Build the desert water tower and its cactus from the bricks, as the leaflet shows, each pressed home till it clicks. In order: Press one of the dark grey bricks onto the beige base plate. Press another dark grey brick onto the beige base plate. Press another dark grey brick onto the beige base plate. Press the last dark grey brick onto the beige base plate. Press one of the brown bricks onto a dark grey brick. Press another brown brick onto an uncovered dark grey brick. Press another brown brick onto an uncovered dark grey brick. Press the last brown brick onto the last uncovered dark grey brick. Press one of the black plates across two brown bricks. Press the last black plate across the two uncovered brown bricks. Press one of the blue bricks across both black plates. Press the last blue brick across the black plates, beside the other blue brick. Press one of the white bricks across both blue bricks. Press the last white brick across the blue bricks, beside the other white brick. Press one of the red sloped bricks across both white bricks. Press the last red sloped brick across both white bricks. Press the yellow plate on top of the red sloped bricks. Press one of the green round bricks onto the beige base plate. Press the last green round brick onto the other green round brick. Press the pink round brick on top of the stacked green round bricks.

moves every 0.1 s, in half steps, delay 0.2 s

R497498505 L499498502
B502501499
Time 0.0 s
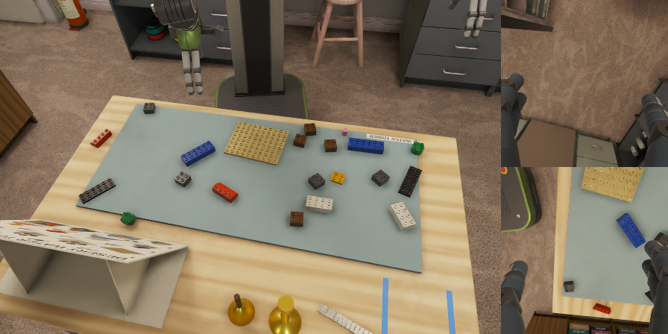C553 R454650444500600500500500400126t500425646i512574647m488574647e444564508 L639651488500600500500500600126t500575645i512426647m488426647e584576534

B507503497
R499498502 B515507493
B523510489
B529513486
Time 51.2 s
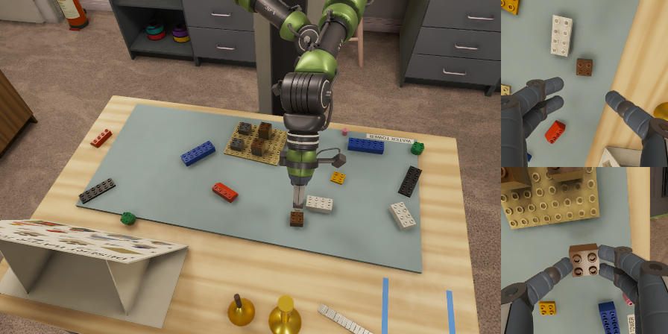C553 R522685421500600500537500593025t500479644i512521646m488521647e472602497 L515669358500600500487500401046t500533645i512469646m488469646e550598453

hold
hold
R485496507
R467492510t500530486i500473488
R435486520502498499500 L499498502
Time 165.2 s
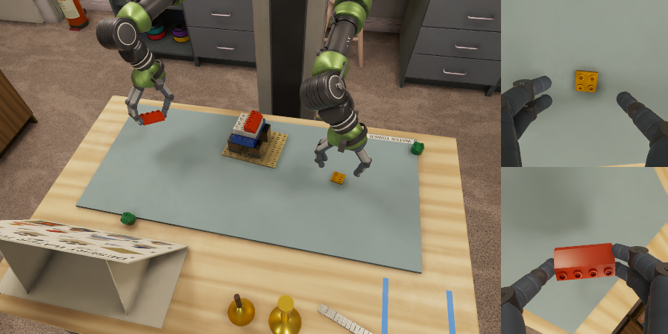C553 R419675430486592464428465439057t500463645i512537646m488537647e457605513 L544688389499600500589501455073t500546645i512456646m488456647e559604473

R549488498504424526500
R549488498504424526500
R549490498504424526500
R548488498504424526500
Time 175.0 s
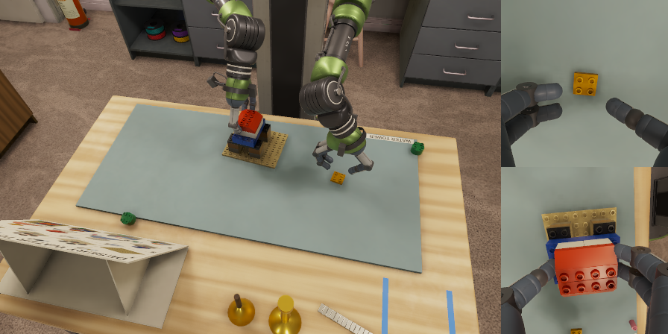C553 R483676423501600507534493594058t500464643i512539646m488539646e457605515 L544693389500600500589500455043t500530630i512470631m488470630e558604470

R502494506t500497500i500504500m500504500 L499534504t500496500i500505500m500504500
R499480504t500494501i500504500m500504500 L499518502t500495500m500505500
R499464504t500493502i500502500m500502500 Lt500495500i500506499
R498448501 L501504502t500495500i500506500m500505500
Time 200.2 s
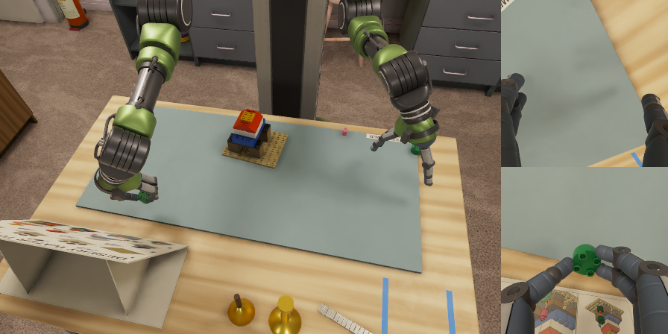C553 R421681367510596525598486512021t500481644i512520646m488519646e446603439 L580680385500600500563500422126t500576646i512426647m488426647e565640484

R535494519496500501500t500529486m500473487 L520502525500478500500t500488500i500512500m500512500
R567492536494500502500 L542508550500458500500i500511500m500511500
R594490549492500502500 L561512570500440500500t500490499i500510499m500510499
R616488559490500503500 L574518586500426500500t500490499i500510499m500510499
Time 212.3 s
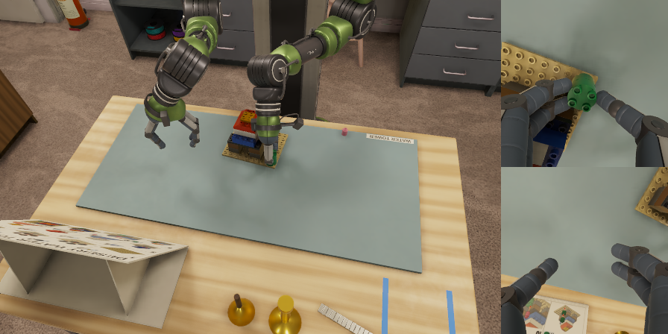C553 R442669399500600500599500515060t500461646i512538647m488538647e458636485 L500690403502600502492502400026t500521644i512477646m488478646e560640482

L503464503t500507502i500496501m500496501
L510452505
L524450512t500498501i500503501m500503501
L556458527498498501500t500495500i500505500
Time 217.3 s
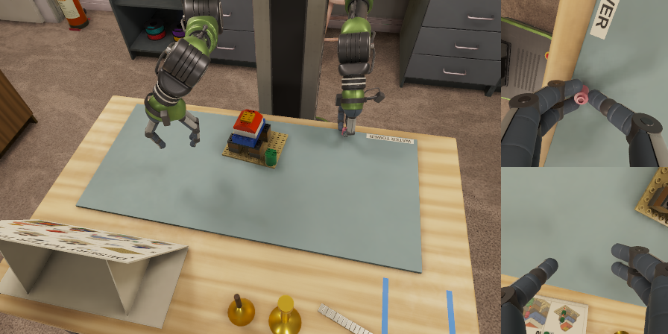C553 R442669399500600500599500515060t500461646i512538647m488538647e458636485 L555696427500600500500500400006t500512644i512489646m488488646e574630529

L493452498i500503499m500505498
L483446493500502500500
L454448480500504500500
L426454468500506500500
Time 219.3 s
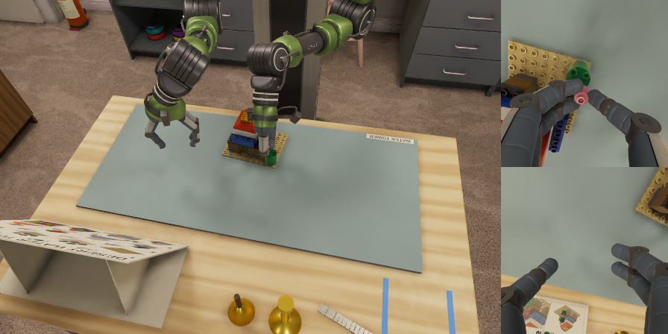C553 R442669399500600500599500515060t500461646i512538647m488538647e458636485 L498682402500600500482500402005t500511645i512490646m488488646e560640481

hold
hold
L502502499504500501500
L501506498507500502500
L501510498507500502500
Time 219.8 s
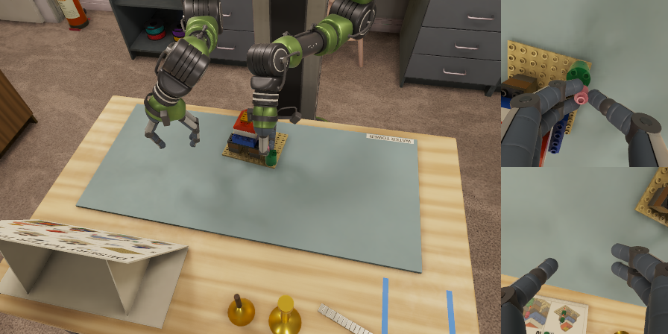C553 R442669399500600500599500515060t500461646i512538647m488538647e458636485 L498682402500600500482500402005t500511645i512490646m488488646e560640481

L502510499
L503508503
hold
L502502506
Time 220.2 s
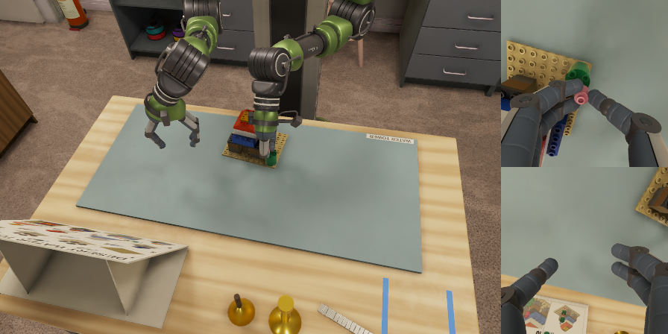C553 R442669399500600500599500515060t500461646i512538647m488538647e458636485 L498684401499600504482503402005t500511645i512490646m488488646e559640480

L497502505
L496500501
L497500497
L501500496
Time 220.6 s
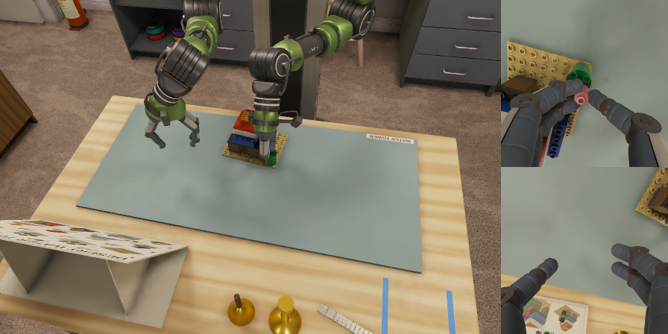C553 R442669399500600500599500515060t500461646i512538647m488538647e458636485 L498684402499600504482503402005t500512645i512490646m488489646e559640481

L503500497m500507497
L504504501
L503508503
L501514504
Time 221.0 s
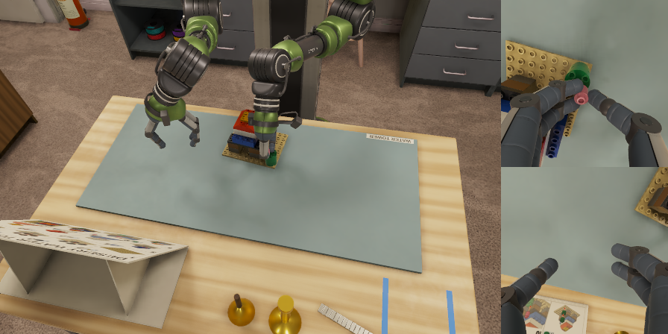C553 R442668399500600500599500515060t500461646i512538647m488538647e458636485 L498684401499600504482504402005t500511645i512490646m488489646e559640480

L501516502
L501514502
hold
hold
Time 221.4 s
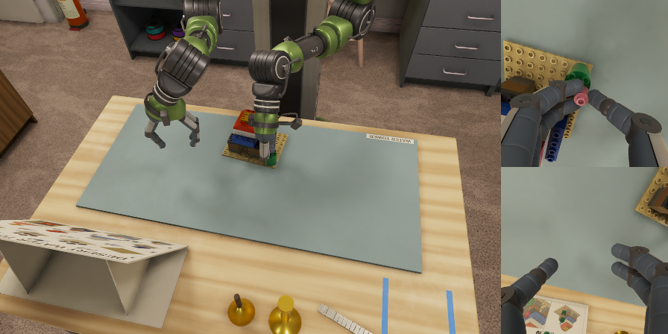C553 R442668399500600500599500515060t500461646i512538647m488538647e458636485 L498686401499600504482503402005t500511644i512490646m488489646e559640480

hold
L501504502t500497499i500501499m500503499
L501502502t500501500i500500501m500501500
L501500502t500502500i500498500m500499500
L501498502t500503500i500497500m500497500
L501496502t500504500i500496500m500496500
L501492502t500506500i500492501m500494500
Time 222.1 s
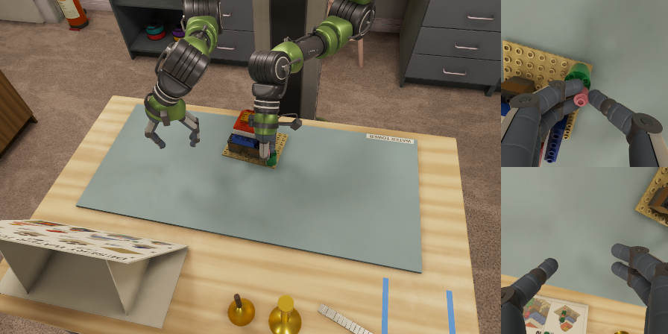C553 R442669399500600500599500515060t500461646i512538647m488538647e458636485 L498686401499600504482504402007t500513645i512490645m488488646e559640480

L501470502i500490501m500493500
L502450506t500504501i500490502m500495501
L504454526496500499500i500495501m500498501
L505476544493500498500i500500501
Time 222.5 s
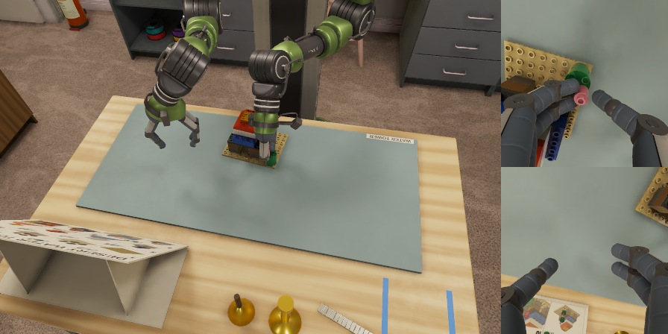C553 R442669399500600500599500515060t500461646i512538647m488538647e458636485 L498683401499600504482503402020t500518645i512482646m488482646e559640480

L504498543493500498500t500501500i500502500
L504510526
L503512510
L501514504
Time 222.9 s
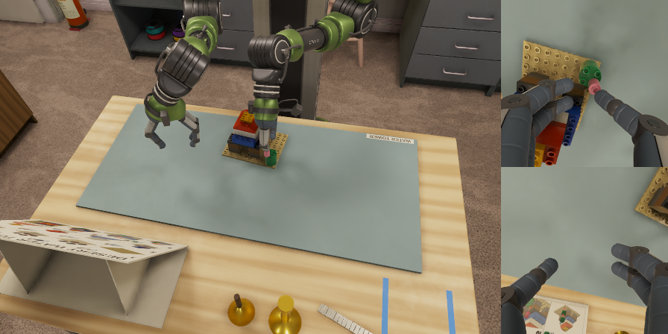C553 R442669399500600500599500515060t500461646i512538647m488538647e458636485 L498679406500600501482501402023t500520646i512480647m488480647e562640483

L501512502
L501514502
L501514504
Lt500502502
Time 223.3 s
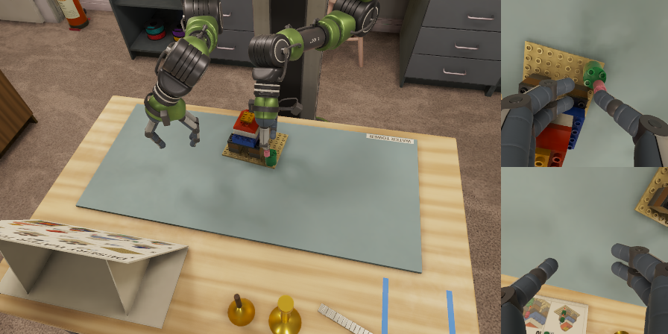C553 R442668399500600500599500515060t500461646i512538647m488538647e458636485 L499681407500600499482499402022t500519644i512480647m488481647e563640484

Lt500503502
hold
Lt500504502
hold
L501504504t500507503i500498500m500498500
L501488504
L501466504t500508503
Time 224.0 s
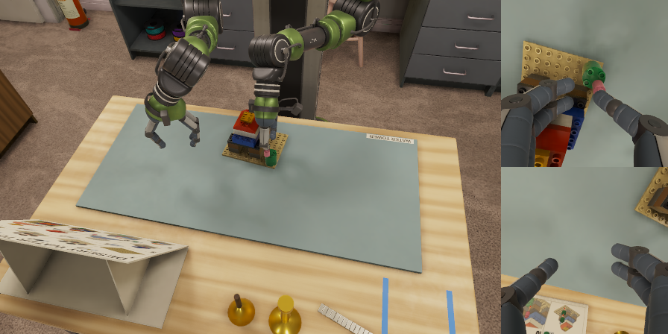C553 R442668399500600500599500515060t500461646i512538647m488538647e458636485 L499681407500600498482498402021t500519644i512480647m488481647e563640485

L502444499
L512434486500496500500t500506499i500493500m500493500
L533440465500488500500t500512498i500485500m500485500
L556452442500478500500t500512498i500484500m500484500
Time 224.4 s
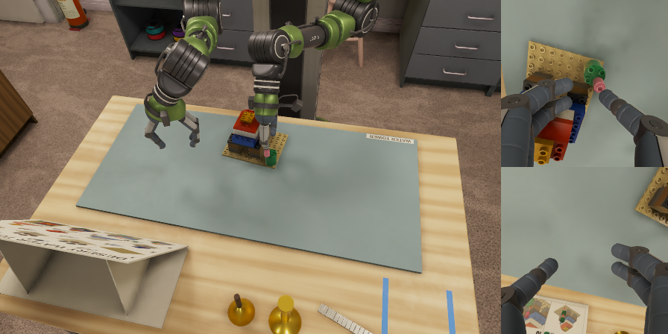C553 R442669399500600500599500515060t500461646i512538647m488538647e458636485 L499675407500600500482500402031t500526648i512479647m488479647e561640483

L572466420500472500500
L582480411500468500500
L585490406500468500500
L580498413499470498500
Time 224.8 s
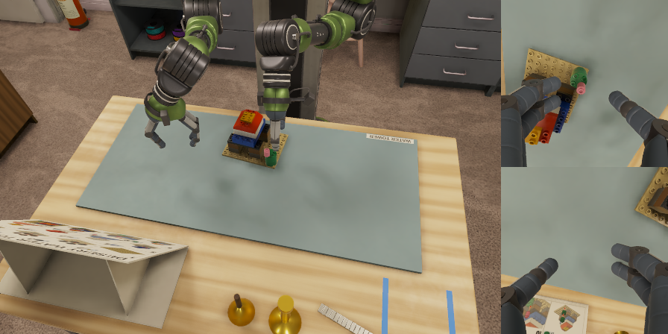C553 R442668399500600500599500515060t500461646i512538647m488538647e458636485 L506668399500600500492500400056t500538646i512464647m488464647e559640480

L569504423499472498500
L556508442499478498500
L538508459498484499500
L522506477
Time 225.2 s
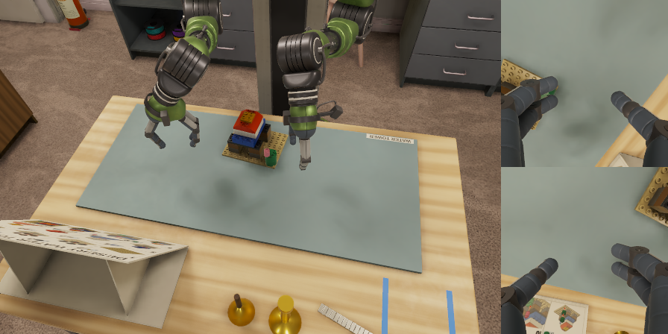C553 R442668399500600500599500515060t500461646i512538647m488538647e458636485 L520667382500600501512501401060t500539645i512462647m488462647e557639471

hold
hold
L502500501500500500500
hold
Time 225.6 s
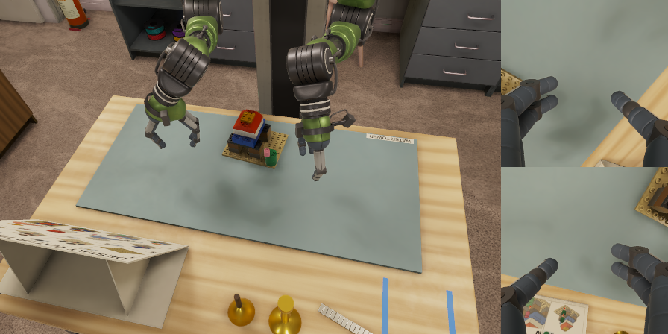C553 R442668399500600500599500515060t500461646i512538647m488538647e458636485 L524668378500600500517500401060t500539645i512462647m488462647e557638470

hold
L501498502
hold
hold
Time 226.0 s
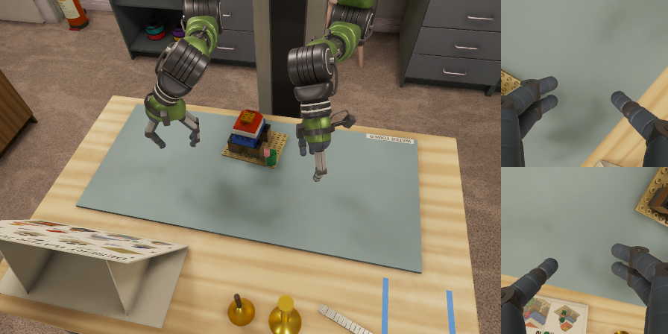C553 R442669399500600500599500515060t500461646i512538647m488538647e458636485 L524669378500600500517500401060t500539645i512462647m488462647e557638470

hold
hold
hold
hold
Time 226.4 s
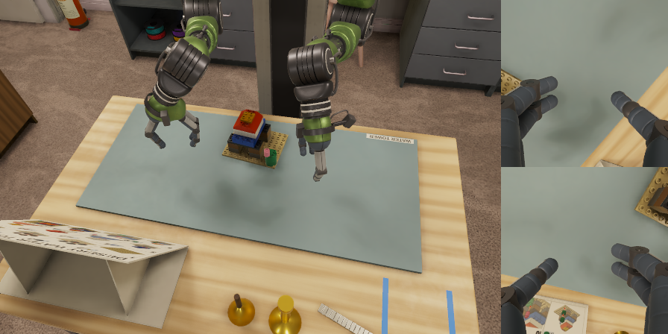C553 R442669399500600500599500515060t500461646i512538647m488538647e458636485 L524668378500600500517500401060t500539645i512462647m488462647e557638470

hold
hold
hold
hold
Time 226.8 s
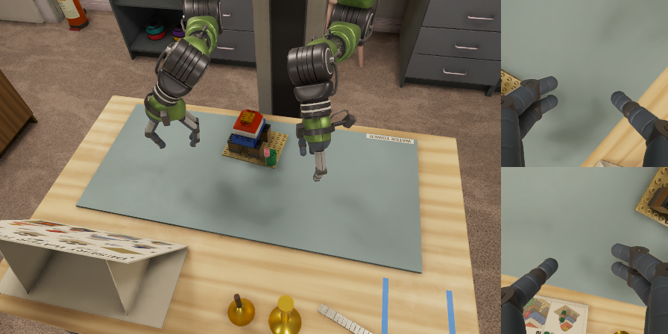C553 R442668399500600500599500515060t500461646i512538647m488538647e458636485 L524668378500600500517500401060t500539645i512462647m488462647e557638470

done
